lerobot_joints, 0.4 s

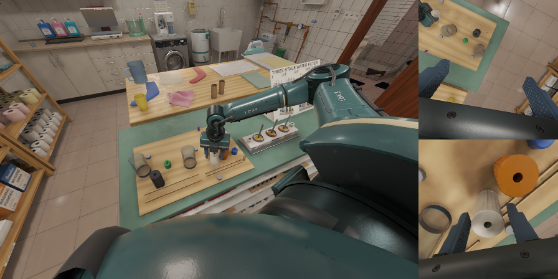R joints 89 61 -114 113 -100 67 97, 395 -278 71, 0 0 -100, -68 -74 0, 54. L joints 150 3 -120 56 151 -107 47, 416 29 569, 0 0 -100, 0 100 0, 110. Torso joints 493. Base. Head -34 46. Camera 96 -46 562, 57 -39 -72, -57 -82 0
{"right_j1.pos": 89.0, "right_j2.pos": 60.6, "right_j3.pos": -113.9, "right_j4.pos": 112.6, "right_j5.pos": -100.3, "right_j6.pos": 67.5, "right_j7.pos": 96.6, "right_grip.pos": 49, "left_j1.pos": 149.6, "left_j2.pos": 2.7, "left_j3.pos": -119.9, "left_j4.pos": 56.2, "left_j5.pos": 151.3, "left_j6.pos": -107.3, "left_j7.pos": 46.7, "left_grip.pos": 100, "t1.pos": 493.1, "forward.pos": 0.0, "left.pos": 0.0, "turn_left.pos": 0.0, "pan.pos": -34.4, "tilt.pos": 45.8}

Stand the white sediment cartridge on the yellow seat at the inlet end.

{"right_j1.pos": 89.0, "right_j2.pos": 60.6, "right_j3.pos": -113.8, "right_j4.pos": 112.6, "right_j5.pos": -100.3, "right_j6.pos": 67.5, "right_j7.pos": 96.6, "right_grip.pos": 29, "left_j1.pos": 149.6, "left_j2.pos": 2.7, "left_j3.pos": -119.9, "left_j4.pos": 56.2, "left_j5.pos": 151.3, "left_j6.pos": -107.3, "left_j7.pos": 46.7, "left_grip.pos": 100, "t1.pos": 493.1, "forward.pos": -0.1, "left.pos": -0.1, "turn_left.pos": 0.0, "pan.pos": -34.3, "tilt.pos": 45.7}
